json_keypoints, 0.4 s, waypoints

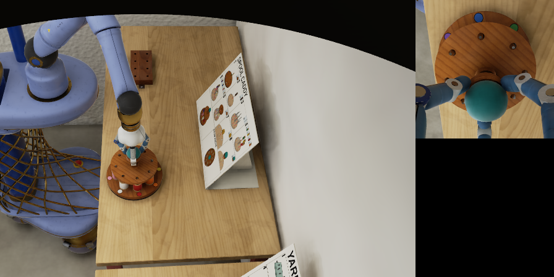R 377 -322 135, 0 -1 -100, 90 -43 1, 41, tips 0 -27 146, 25 15 146, -26 15 146. Base. Camera 464 -1356 1512, 10 62 -78, 100 -6 7
{"arm": {"points": [376.7, -321.5, 255.0, 349.5, -309.1, 134.8, 404.8, -335.3, 135.1], "thumb": [0.0, -26.8, 145.8], "index": [24.8, 15.1, 145.6], "middle": [-26.1, 14.7, 146.0]}, "base": [0.0, 0.0, 0.000]}

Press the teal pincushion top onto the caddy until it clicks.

{"arm": {"points": [377.6, -320.8, 250.8, 357.1, -311.5, 130.6, 399.1, -331.4, 130.9], "thumb": [0.0, -7.8, 137.6], "index": [-0.7, 1.8, 132.7], "middle": [0.8, -0.7, 132.4]}}
